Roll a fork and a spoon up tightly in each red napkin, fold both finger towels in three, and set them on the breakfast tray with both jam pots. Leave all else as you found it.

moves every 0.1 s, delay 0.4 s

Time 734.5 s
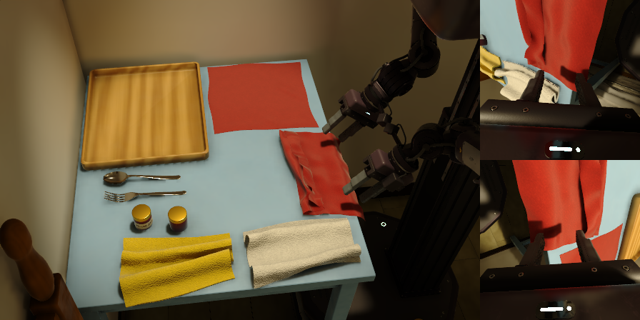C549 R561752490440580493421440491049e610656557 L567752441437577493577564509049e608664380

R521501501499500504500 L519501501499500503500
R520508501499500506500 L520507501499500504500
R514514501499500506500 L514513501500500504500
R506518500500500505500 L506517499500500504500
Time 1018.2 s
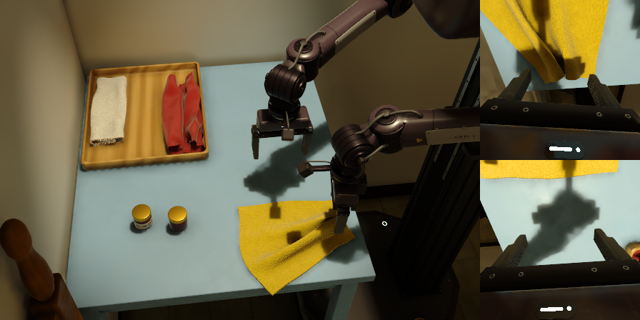C549 R524739462500600500401500488106e588669524 L554745424500600500509500600090e637661413

R504503494 L497494488500515500500
R504503493 L496494488500514500500
R503503493 L496494488500514500500
R503503492 L495495488500515500503
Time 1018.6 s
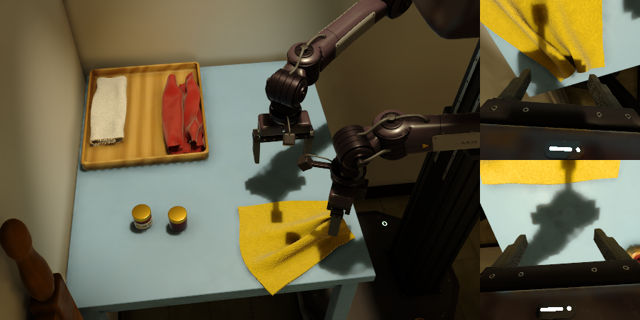C549 R525740460500600500401500488106e587669523 L553741419500600500533500594090e638660409

R503503490 L494495489500515500500
R503504490 L494495490500514500500
R504504489 L495496490500514500500
R504504488 L495497491500515500500
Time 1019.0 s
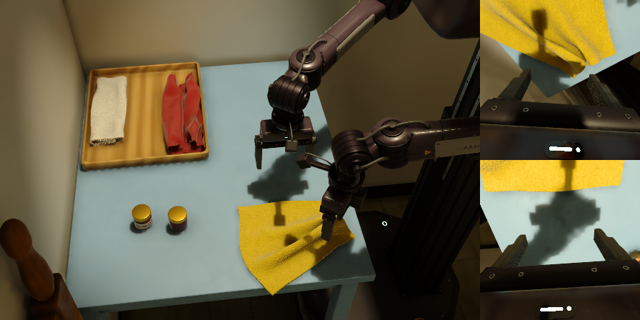C549 R526742457500600500401500488106e586669522 L552739414500600500551500586090e638660409

R504504488 L494497493500515500500
R505505488 L494498495500514500503
R504505488 L495499496500514500500
R503506489 L495499498500515500500
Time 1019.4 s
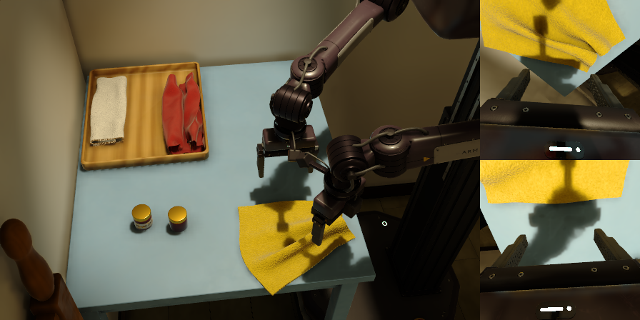C549 R527744452500600500401500488106e583669520 L549737409500600500571500570093e637661410

R503506490 L494499500500515500500
R503507491 L495500500500514500505
R503508492 L495501500500514500500
R503509493 L495501500500515501503
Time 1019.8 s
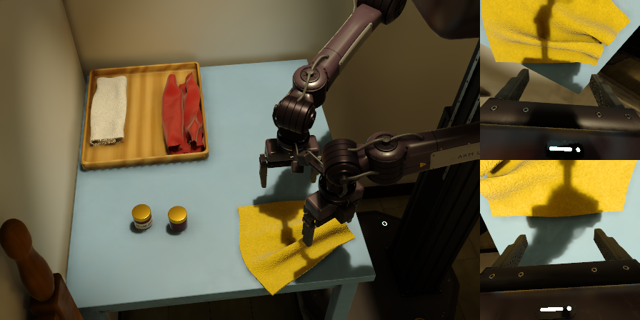C549 R529746446500600500401500488106e581669517 L546737406500600500585500552096e634662410

R503509493 L495501500500514501500
R502509495 L496501500500513500500
R502508496 L496501500500511500500
R502506497 L497501501500508500500
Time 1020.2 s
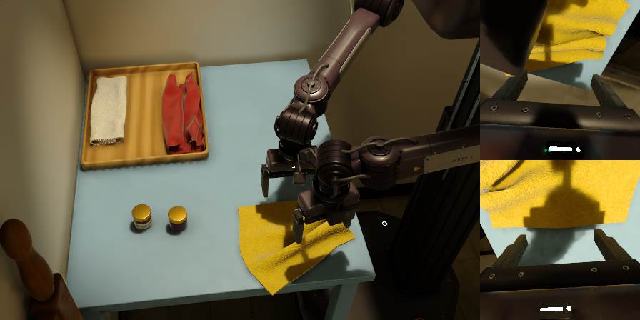C549 R530750442500600500401500488106e579668513 L543737406500600500595499532104e631663410

R501503499 L500500501500504500500
L501499501500501500503
hold
R501499501
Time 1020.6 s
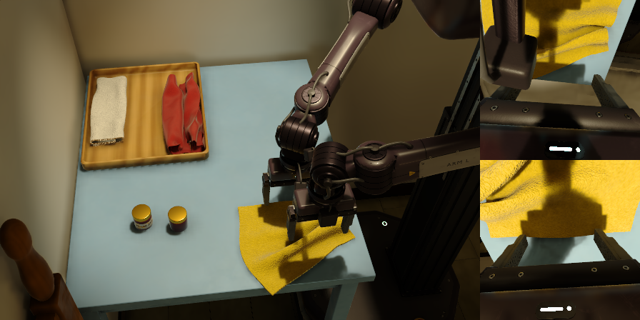C549 R530754439500600500401500488106e577667511 L541738406500600500599500514104e629664409

hold
hold
hold
hold
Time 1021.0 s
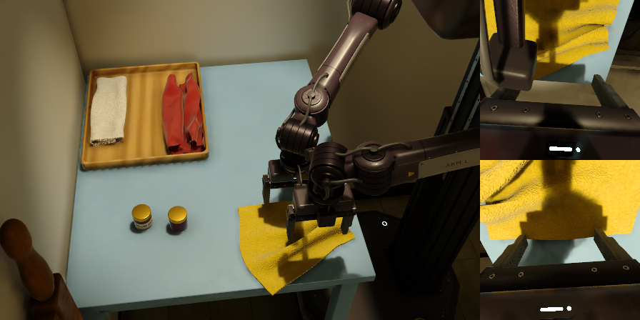C549 R530755439500600500401500488106e577667510 L541738406500600500599500512104e628664409

hold
hold
L501500502
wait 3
R502503498
R503506496
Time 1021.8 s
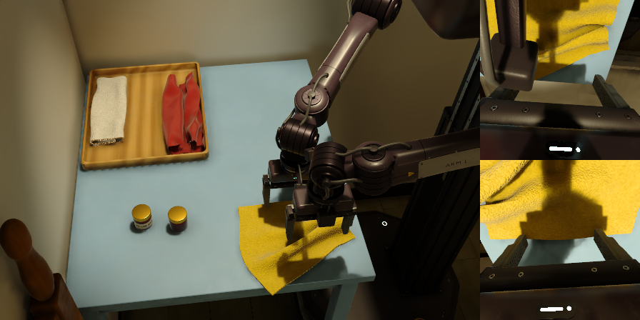C549 R530755439500600500401500488106e577667510 L541738406500600500599500512107e628664409

R502508496
R501509498
R501507500
R501505501
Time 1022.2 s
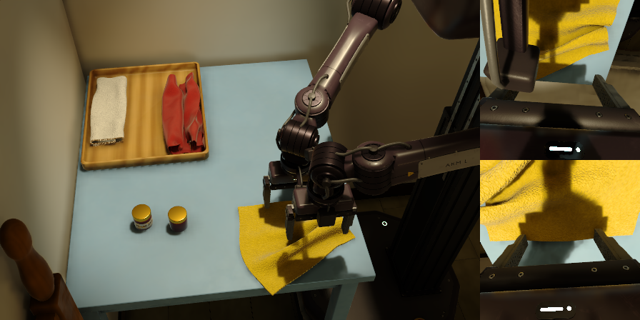C549 R531756438500600500401500488106e576667509 L541738406500600500599500512107e628664409

hold
hold
hold
L500499501
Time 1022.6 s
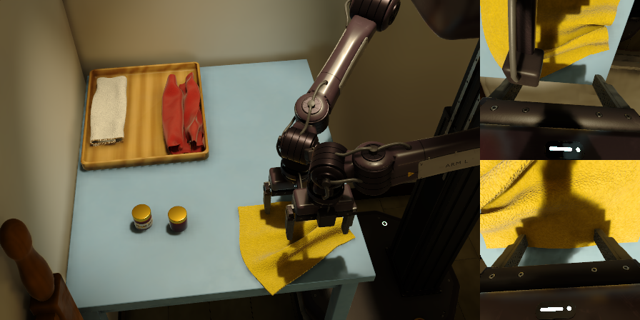C549 R531759437500600500401500488106e575666507 L541738406500600500599500512107e628664409

hold
R501501505 L500500504
R500501509 L500500506
R500502515 L499501508
R500502519 L498501511
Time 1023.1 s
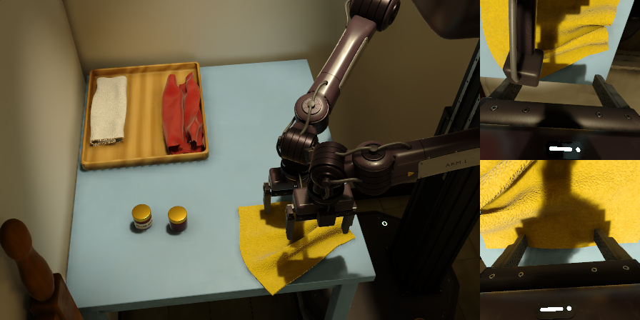C549 R531759437500600500401500488106e575666507 L541738406500600500599500512107e628664409

R500501521 L498501512
R499502522 L499501512
R499502521 L499502512
R499502521 L498502513
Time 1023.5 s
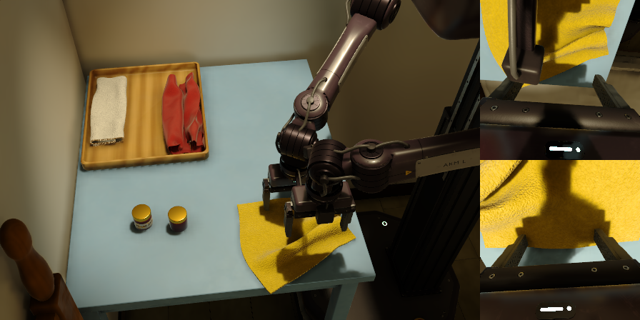C549 R531759441500600500401500488106e576667509 L540738409501600500599499512107e628665408

R499502521 L498502512
R500502521 L498501512
R500502522 L498501512
R500502522 L499502512
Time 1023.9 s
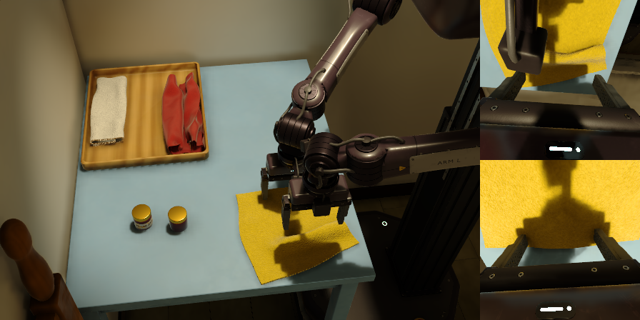C549 R530759449500600500401500488106e578668515 L539739414500600500599500512107e627665406

R500502522 L499503512
R500502522 L498502512
R500502522 L498502512
R500502521 L499502512
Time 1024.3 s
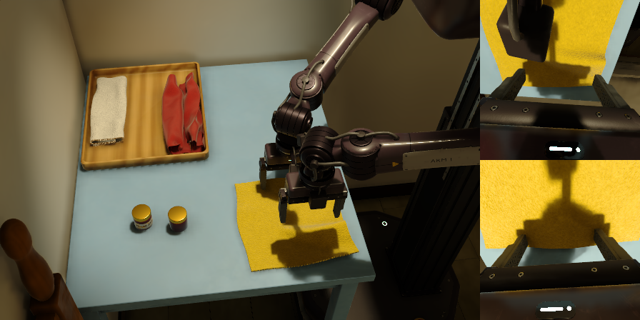C549 R529759457500600500401500488106e581669521 L538740419500600500599500512107e625666404

R500502521 L499503512
R500502521 L498503512
R500502522 L498502512
R500502521 L499502511
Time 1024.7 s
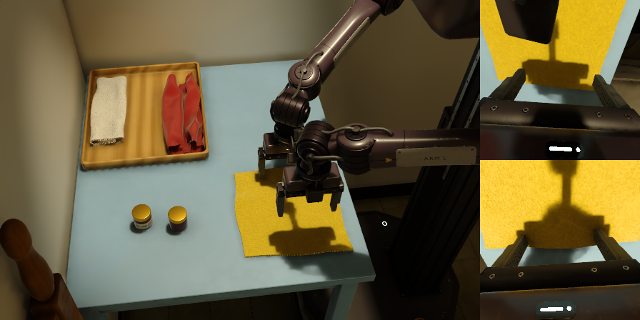C549 R528759465500600500401500488106e583669526 L537742424500600500599499512107e622666403

R500502522 L499503512
R501502521 L499503512
R501502521 L499503511
R501502520 L498503510
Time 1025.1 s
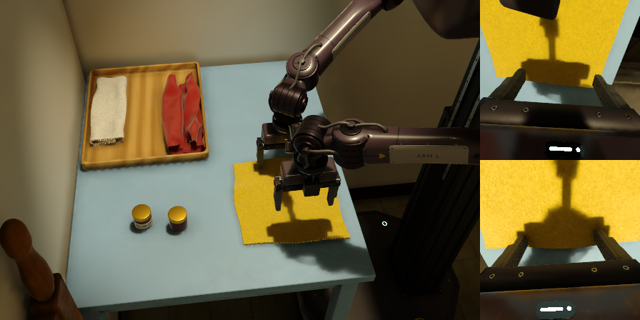C549 R528759472500600499401500488106e586669531 L536743428501600500599499512107e620667403

R501502517 L499502509
R501502513 L500501507
R501502508
L500500501
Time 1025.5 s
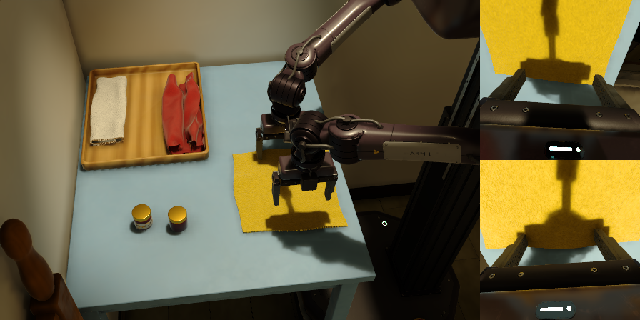C549 R527759481500600499401500488106e588668535 L535745433501600500599499512107e617667402

hold
hold
hold
hold
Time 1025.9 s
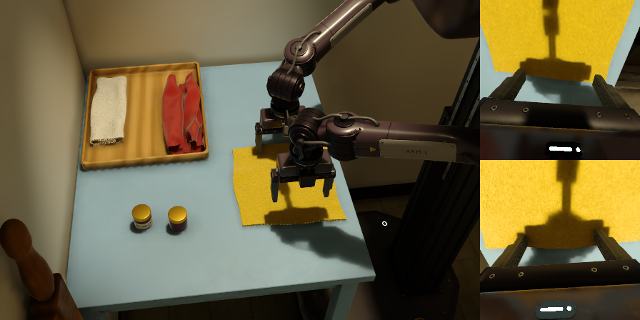C549 R527759485500600499401500488106e590668537 L535745436500600500599500512107e616668403

L500504500
L499509500
L498514500
L497517500
L497517500
L497514501
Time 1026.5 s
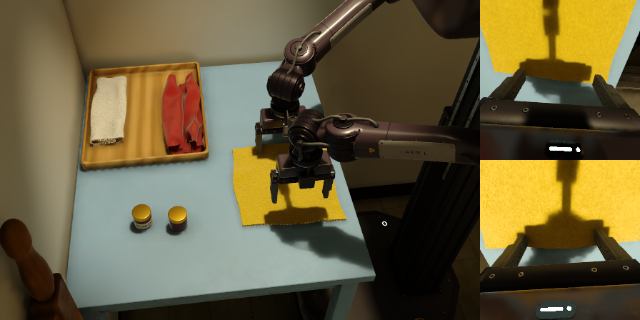C549 R527759485500600500401500488106e590668537 L535746436500600500599500512107e615668403

L499512501
L500510500e497501504
L500509500e497501504
L500507500e496500502
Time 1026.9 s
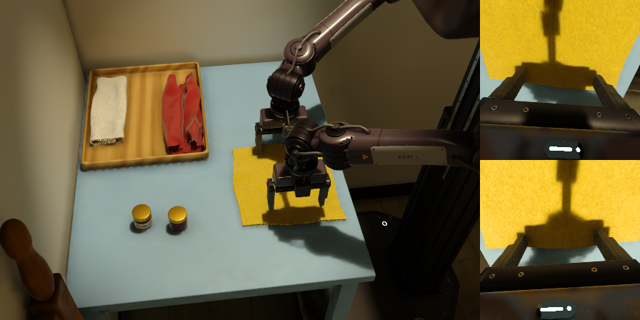C549 R527759485500600500401500488106e590668537 L533754435501600500599499512107e612668403

L500504500e497500500
L500503500500500500497e498500500
Le499500500
hold
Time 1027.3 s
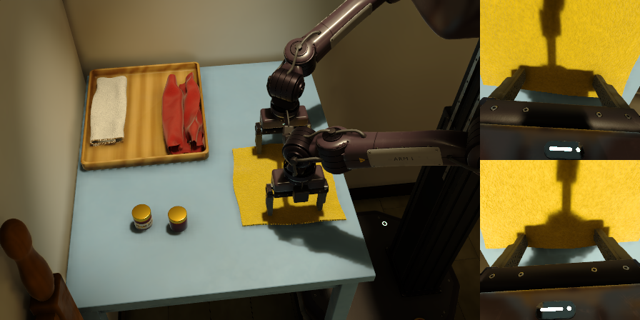C549 R527759485500600500401500488106e590668537 L533759436501600500599499512107e610669405

L501502500500500500496
hold
L502501500500500500503
hold
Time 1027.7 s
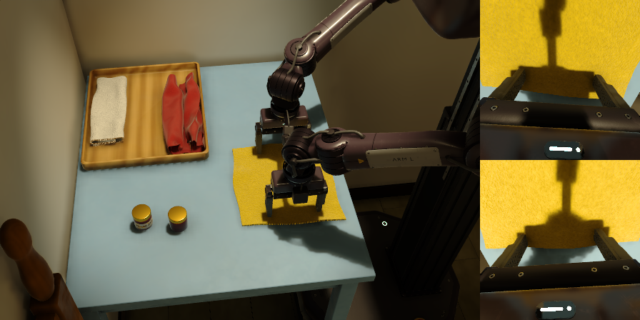C549 R527759485500600500401500488106e590667537 L532759436500600500599500512107e609669404

hold
R504502503 L504502500
R507502504 L508502501
R510502504 L512501502
R512502504 L515501502
R514502504 L516502503
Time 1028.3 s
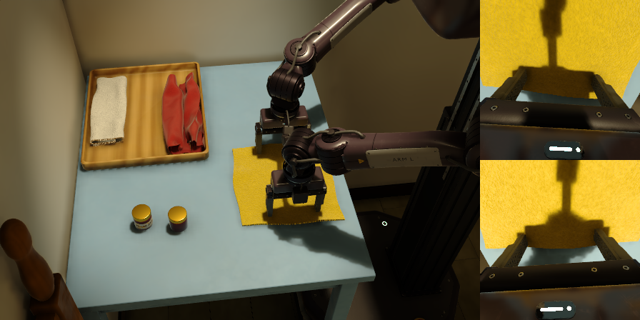C549 R527759485500600500401500488106e590668537 L532759436500600500599500512103e609669404

R515502504 L517502503
R514502504 L516501502
R513502504 L516501502
R513502504500500499500 L516502503
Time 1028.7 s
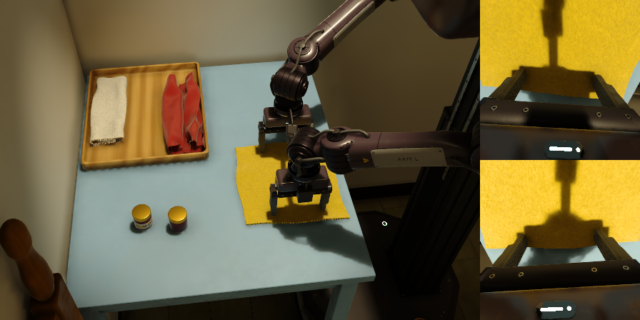C549 R530759486500600500401500488106e592667539 L535759436500600500599500512106e612668403

R513502504 L515502503
R511502504 L513501502
R509502503 L510501501
R506502502 L506502500
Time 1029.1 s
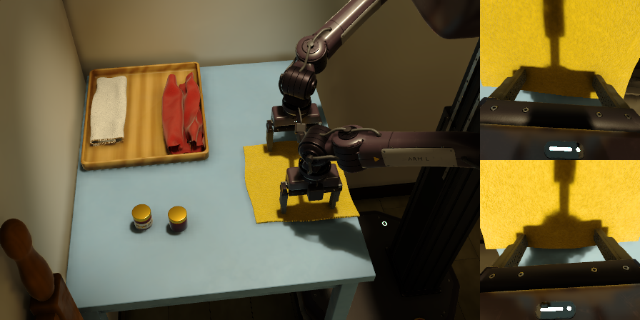C549 R534759487500600500401499488106e595666542 L541759438500600500599500512106e616667402

hold
hold
R504502501 L504501500
R505502502 L505501500
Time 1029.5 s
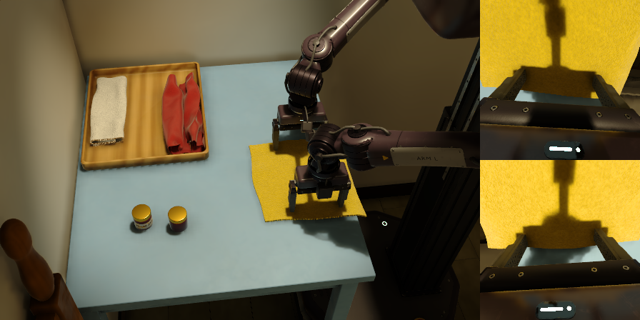C549 R538759488500600499401500488106e597665543 L546759439500600500599500512106e619667400

R506502502 L506502499
R506502502 L506502499
hold
hold
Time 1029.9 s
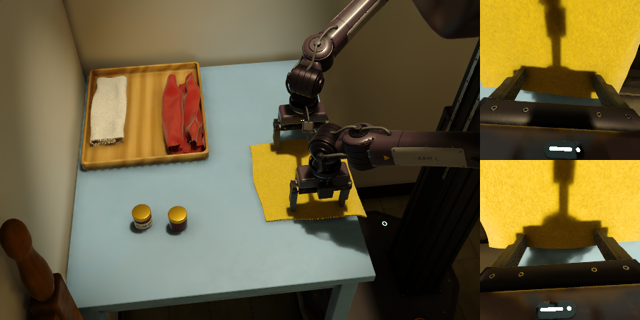C549 R539759488500600499401500488106e597665544 L546759439500600500599500512106e619667400

hold
R503496501 L503495499
R503489501501500500497 L503489499499500500497
R503484501500500502500 L503484500499500501500
R504481500499500505500 L504482500500499504500
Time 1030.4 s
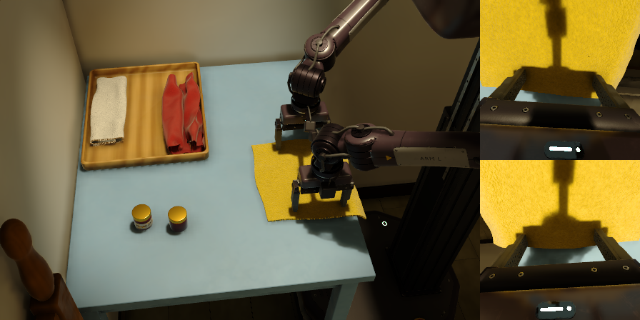C549 R540759488500600499401500488106e598665544 L547759439500600501599500512106e620666399

R509482498499500510497 L508483501499497509500
R515485497499500515497e488481543 L513485501499496514497e507489465
R519489497498500517497 L516489502499496516500
R520493498497500516497 L518493502499495515497
